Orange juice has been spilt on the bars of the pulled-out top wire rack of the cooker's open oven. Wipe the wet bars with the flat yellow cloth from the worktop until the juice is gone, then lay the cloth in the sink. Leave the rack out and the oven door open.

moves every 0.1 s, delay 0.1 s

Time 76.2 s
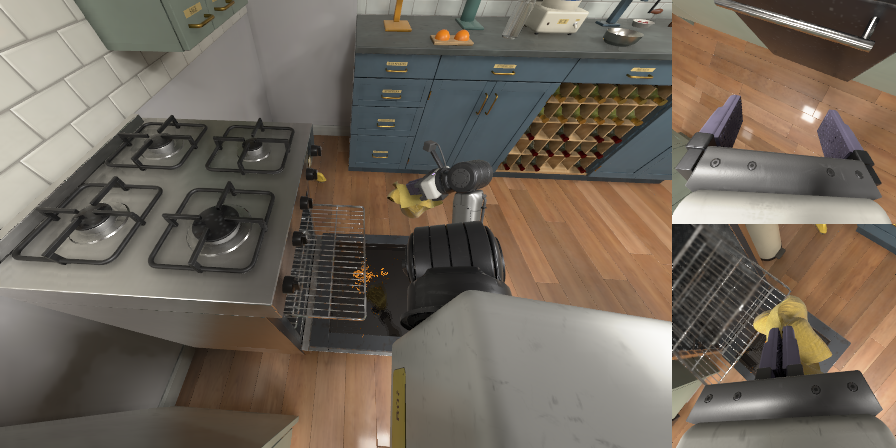C554 R558626378453572550573500568004e583655301 L510613076454579459482537591094e578634133 E420554

R500527500e498524496 L500527500e500525504
R500524501e499522498 L500525500e500523502
R500521501e500521500 L500522500e500521500
R500520500e501521501 L500520500e500521499
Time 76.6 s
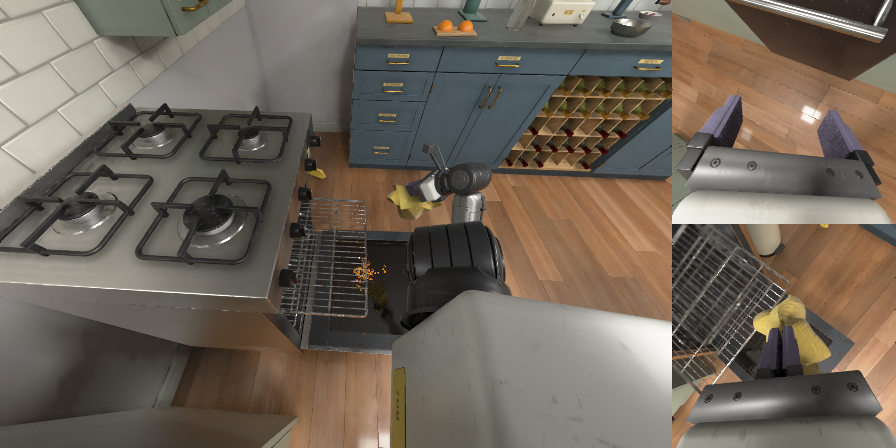C554 R558628378453572550573500568004e582656300 L510615076454579459482537591094e578634134 E420554

R500522500e500522500 L500522500e500522500
R500522500e500522500 L500522500e500522500
R500521500e500522500 L500522500e500522500
R500521500e500521500 L500521500e500521499
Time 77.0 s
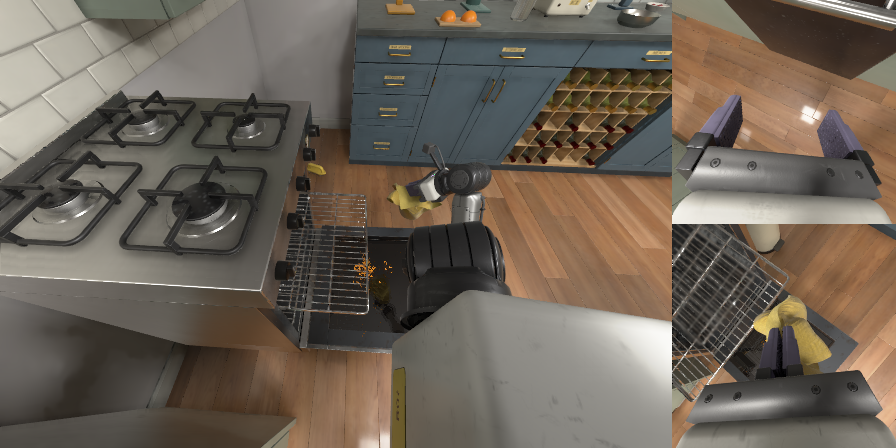C554 R558628378453572550573500568004e582656300 L510615076454579459482537591094e578634134 E420554

R500520500e501521501 L500520500e500521499
R500521500e500521501 L500521500e500521499
R500519500e501521502 L500519500e500520498
R500514500e503519505 L500514500e500517495
